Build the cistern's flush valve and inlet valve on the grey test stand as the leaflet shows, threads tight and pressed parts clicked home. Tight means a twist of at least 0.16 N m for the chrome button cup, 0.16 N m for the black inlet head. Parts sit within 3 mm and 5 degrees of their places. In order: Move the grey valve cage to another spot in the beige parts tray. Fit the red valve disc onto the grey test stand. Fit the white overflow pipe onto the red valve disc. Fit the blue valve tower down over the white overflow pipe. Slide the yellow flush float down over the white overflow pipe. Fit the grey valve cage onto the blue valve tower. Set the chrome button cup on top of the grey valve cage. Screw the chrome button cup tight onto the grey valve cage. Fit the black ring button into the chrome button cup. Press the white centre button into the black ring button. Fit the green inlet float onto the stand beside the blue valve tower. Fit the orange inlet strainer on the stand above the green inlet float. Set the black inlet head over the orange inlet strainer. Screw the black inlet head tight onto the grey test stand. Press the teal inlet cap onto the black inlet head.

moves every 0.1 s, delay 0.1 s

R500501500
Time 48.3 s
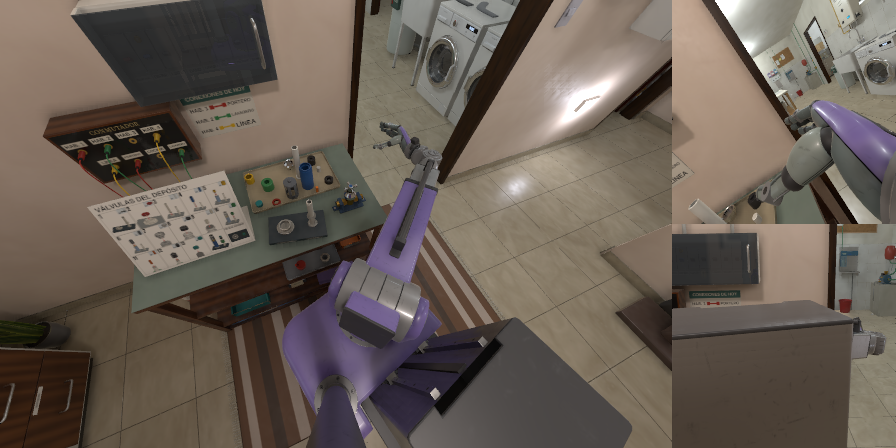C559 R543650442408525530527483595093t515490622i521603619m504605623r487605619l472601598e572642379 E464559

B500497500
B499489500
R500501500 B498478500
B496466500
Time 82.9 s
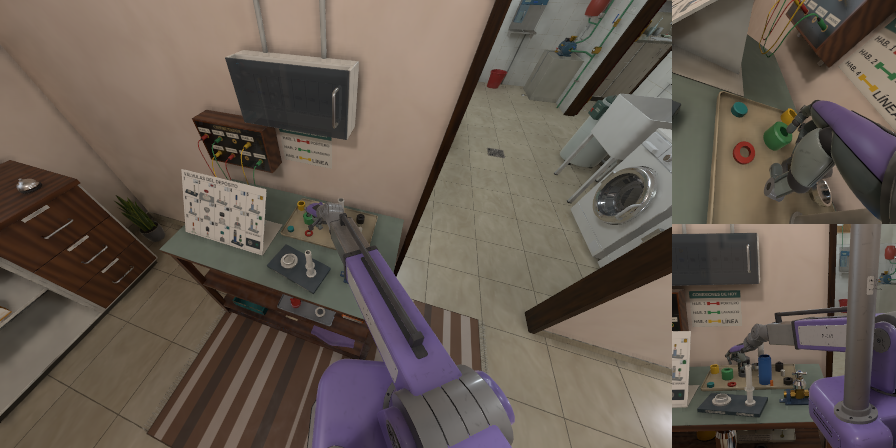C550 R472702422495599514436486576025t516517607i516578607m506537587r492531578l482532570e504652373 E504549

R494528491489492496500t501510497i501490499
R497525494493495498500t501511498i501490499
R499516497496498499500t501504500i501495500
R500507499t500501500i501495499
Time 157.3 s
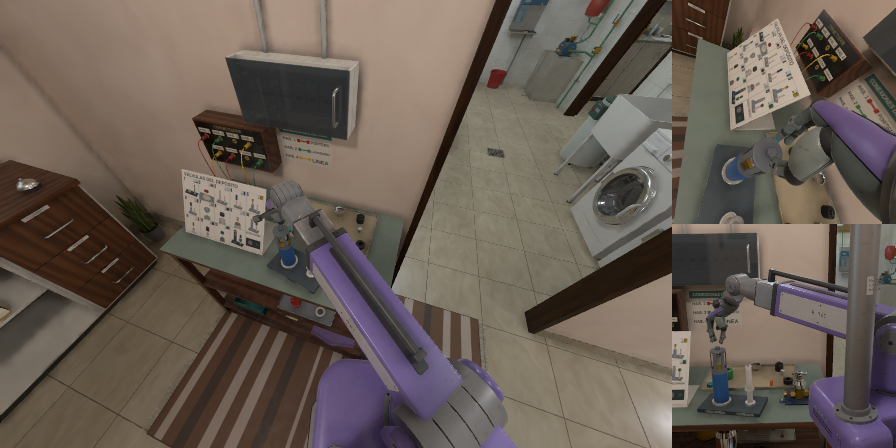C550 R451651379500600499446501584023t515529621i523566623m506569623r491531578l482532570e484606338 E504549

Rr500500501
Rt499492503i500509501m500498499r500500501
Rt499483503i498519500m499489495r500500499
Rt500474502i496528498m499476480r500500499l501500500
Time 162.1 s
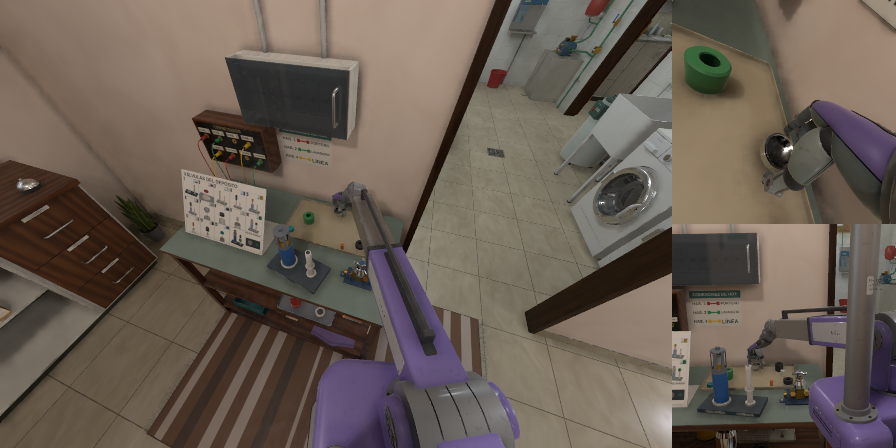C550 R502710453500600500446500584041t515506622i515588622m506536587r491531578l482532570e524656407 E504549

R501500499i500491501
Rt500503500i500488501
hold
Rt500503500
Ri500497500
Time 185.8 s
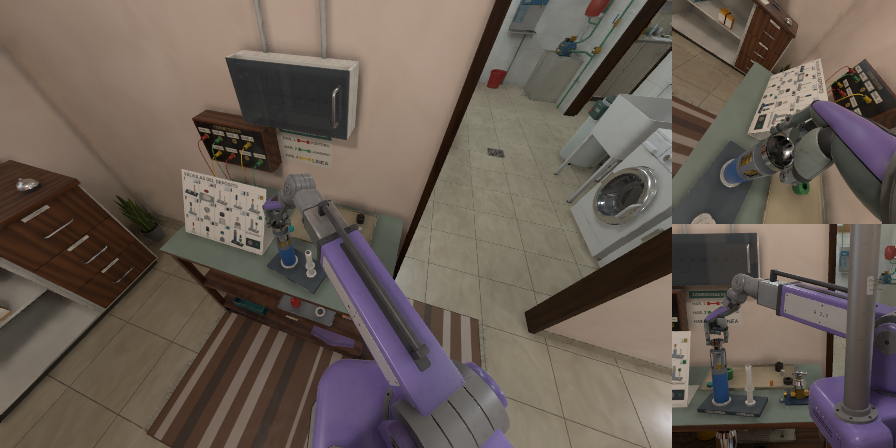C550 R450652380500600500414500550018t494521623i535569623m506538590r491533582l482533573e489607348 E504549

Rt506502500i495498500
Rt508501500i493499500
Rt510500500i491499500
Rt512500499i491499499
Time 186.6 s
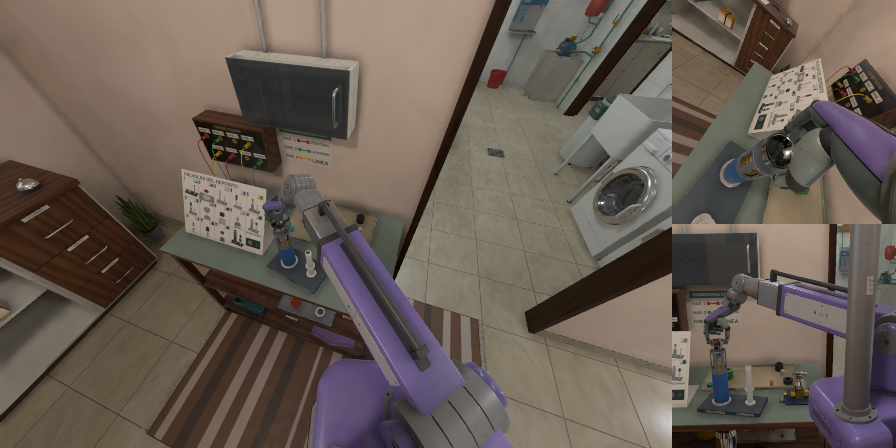C550 R450652380500600500414500550029t511514622i517576623m506538590r491533582l482533573e489607347 E504549

Rt504499500i497503500
Rt502498500i499504500
Rt498498500i503503500
Rt489498500i510501500
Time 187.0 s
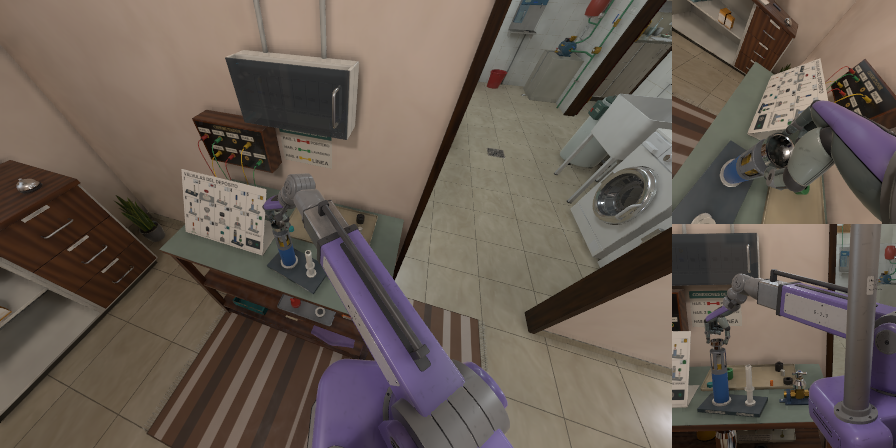C550 R450652380500600500414500550033t515511622i516580623m506538590r491533582l482533573e489607348 E504549

Rt482502500i517496500
Rt480506500i518493500
Rt487508500i512492500
Rt496508500i504492500
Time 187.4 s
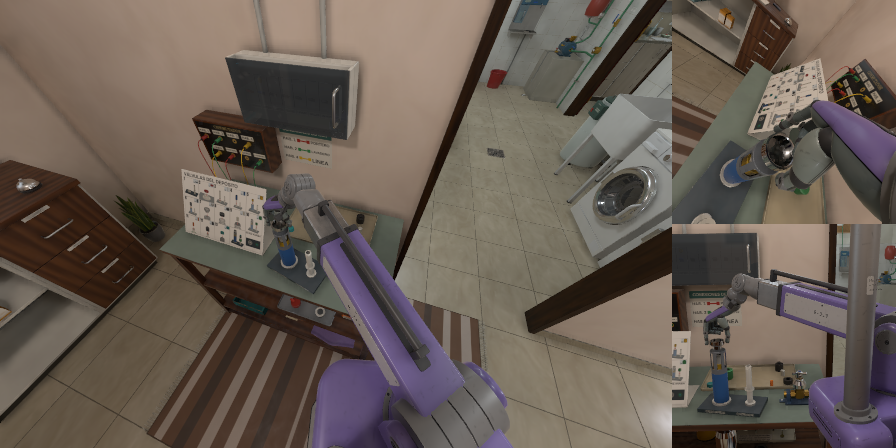C550 R450652380500600500414500550026t493515622i536574623m506538590r491533582l482533573e489607347 E504549

Rt503508500i498492500
Rt505508500i496493500
Rt505504500
Rt506502500i496497500
Rt507501500i494499500
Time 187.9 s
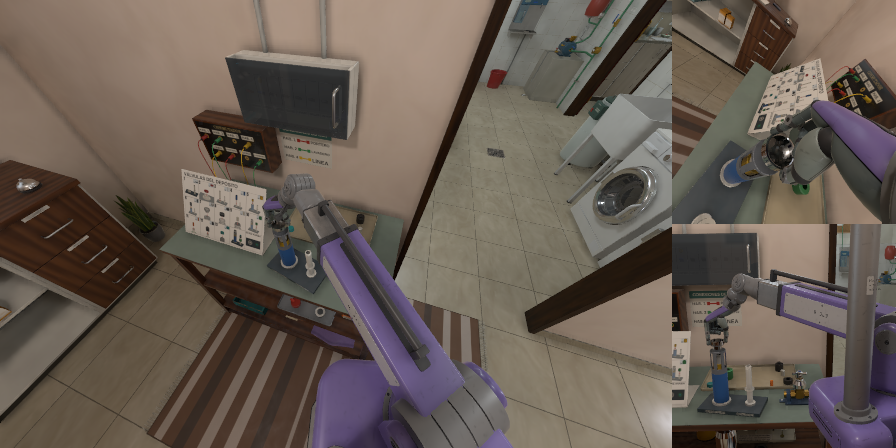C550 R450652380500600500414500550018t494521622i535569623m506538590r491533582l482533573e489607347 E504549

Rt509500500i492500500
Rt511500500i491500499
Rt512501500i490499499
Rt512502500i490498499
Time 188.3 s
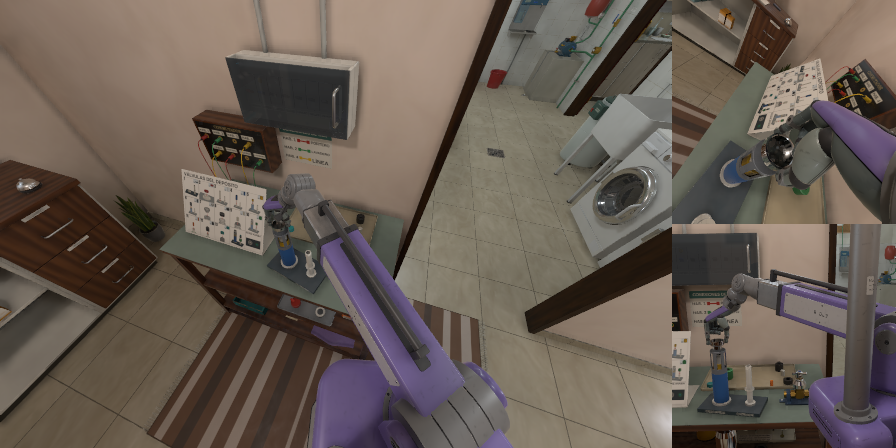C550 R450652380500600500414500550025t502516622i526574624m506538590r491533582l482533573e489607348 E504549

Rt511503500i491497500
Rt509504500i494496500
Rt505499500i497502500
Rt503498500i499504500
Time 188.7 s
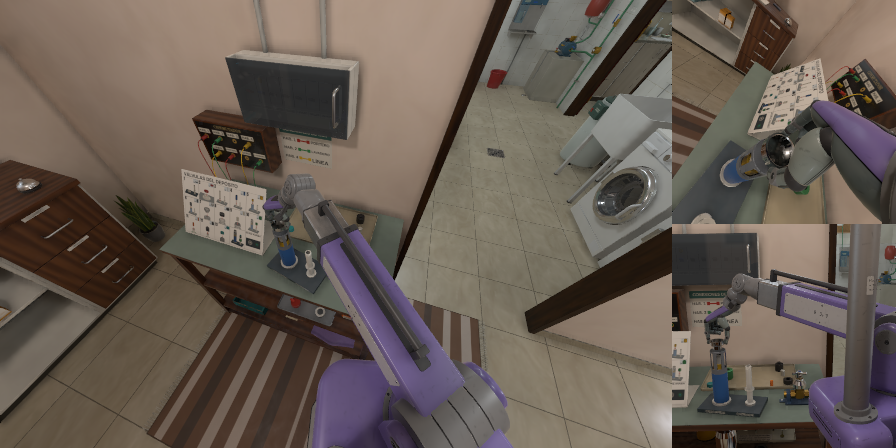C550 R450652380500600500414500550029t513514623i516576623m506538590r491533582l482533573e489607348 E504549

Rt500497500i501504500
Rt493497500i507502500
Rt485500500i515498500
Rt480505500i518494500
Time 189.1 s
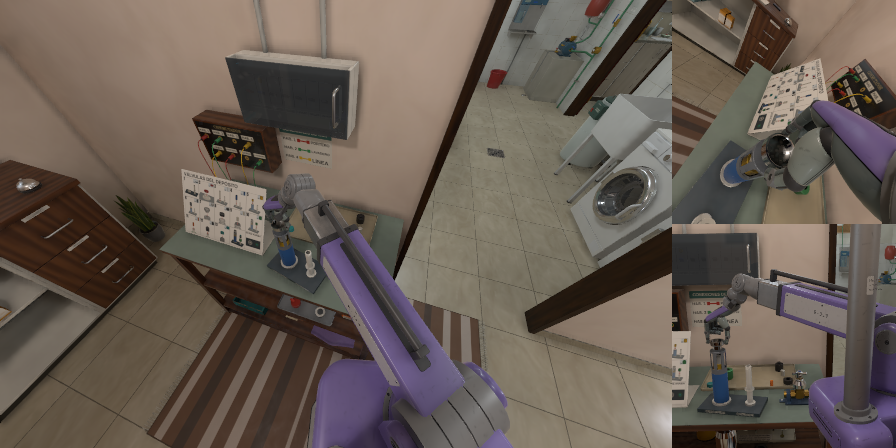C550 R450652380500600500414500550034t510510623i520580624m506538590r491533582l482533573e489607347 E504549

Rt484508499i514492499
Rt493509499i507492499
Rt500508500i500493500
Rt504508500i497493500
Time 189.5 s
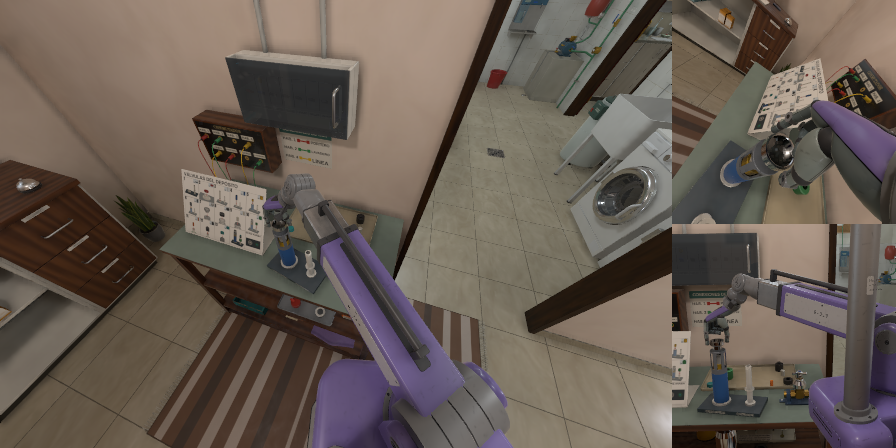C550 R450652380500600500414500550021t493518622i537571623m506538590r491533582l482533573e489607347 E504549

Rt505505500i496495500
hold
hold
Rt505502501i497497500
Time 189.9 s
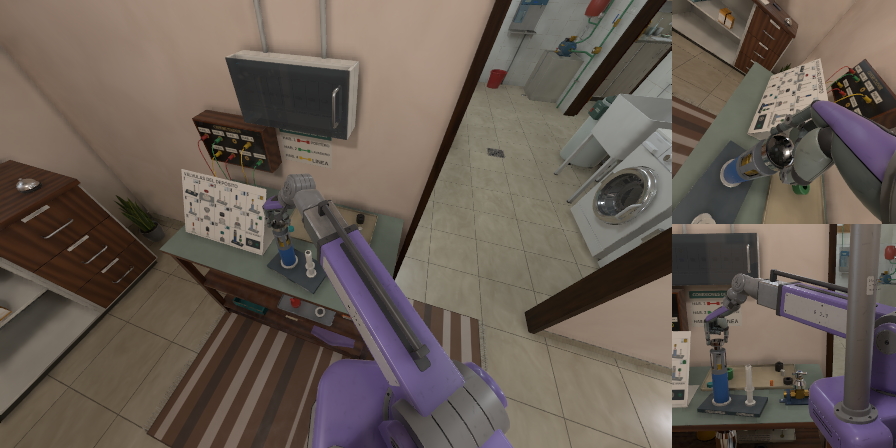C550 R450652380500600500414500550018t495521622i535569623m506538590r491533582l482533573e489607348 E504549

Ri496497500
Rt506502501i495498500
Rt506502500
Ri496497499
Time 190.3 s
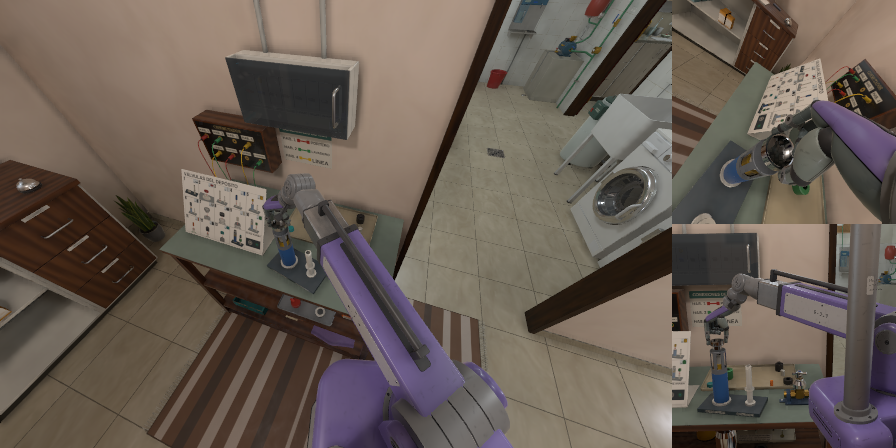C550 R450652380500600500414500550021t497519623i532571623m506538590r491533582l482533573e489607348 E504549

Rt505503500
Rt501499500i499501500
Rt499496500i501503500
Rt498495500i502504500
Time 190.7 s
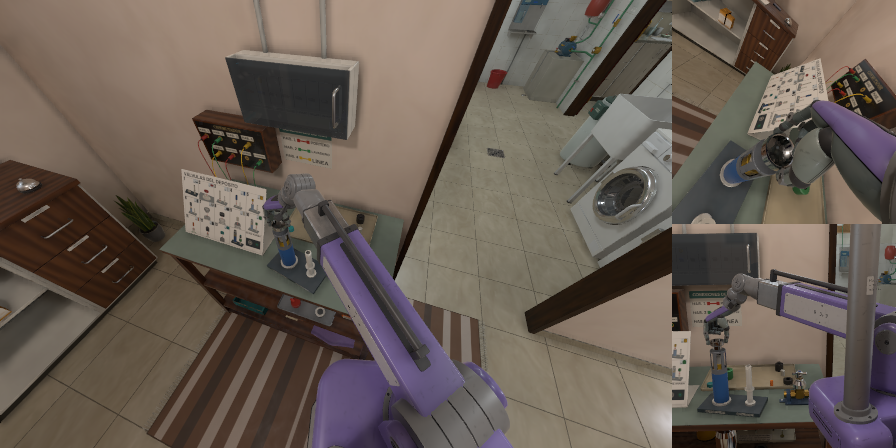C550 R450652380500600500414500550023t498517622i530573623m506538590r491533582l482533573e489607348 E504549

Rt498497500i503503500
Rt496500500i504500500
Rt495503500i505497500
Rt495504500i505496500
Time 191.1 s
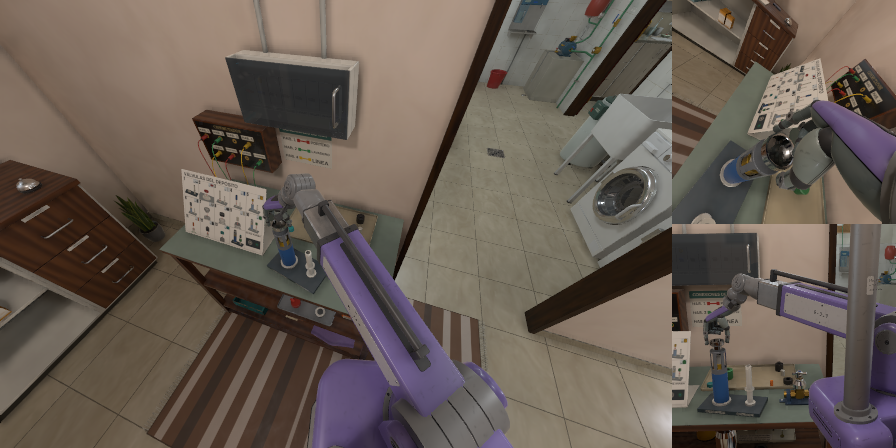C550 R450652380500600500414500550028t495514622i535575623m506538590r491533582l482533573e489607348 E504549

Rt498505500i502496500
Rt501506500i498495500
Rt504507500i495493500
Rt505506500i496494500
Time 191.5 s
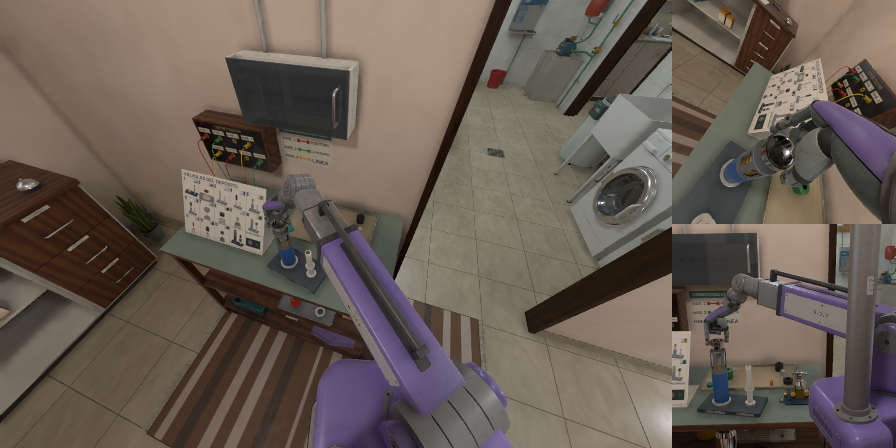C550 R450652380500600500414500550019t492520622i536570623m506538590r491533582l482533573e489607347 E504549

Rt505503500i497496500
hold
hold
hold
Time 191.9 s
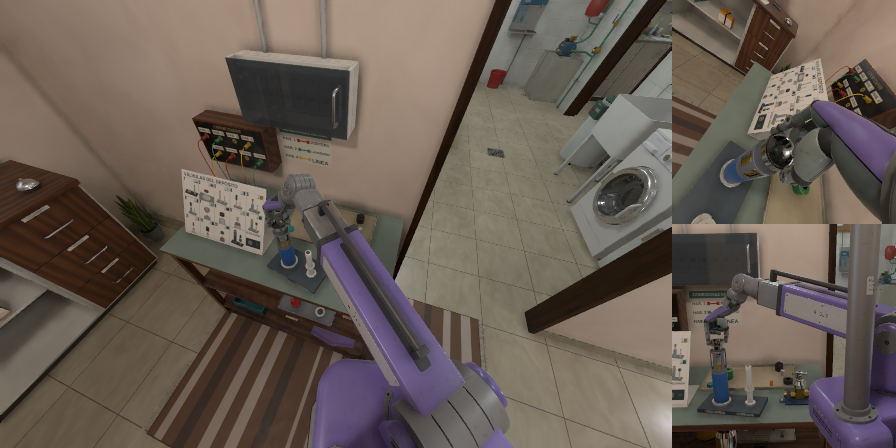C550 R450652380500600500414500550018t494520622i535569623m506538590r491533582l482533573e489607347 E504549

Rt504503501i497497500
hold
hold
hold
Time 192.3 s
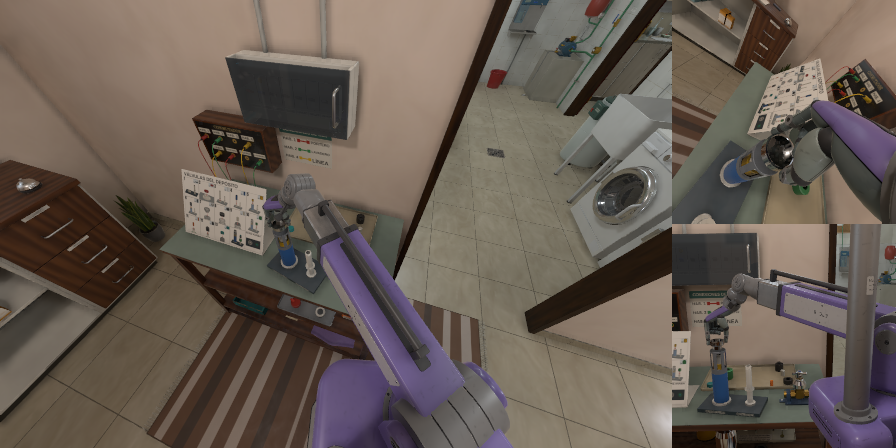C550 R450652380500600500414500550019t495520622i534569623m506538590r491533582l482533573e489607348 E504549

Rt505504500
Rt502502500i499498500
Rt499498500i501502500
Rt498496500i503504500
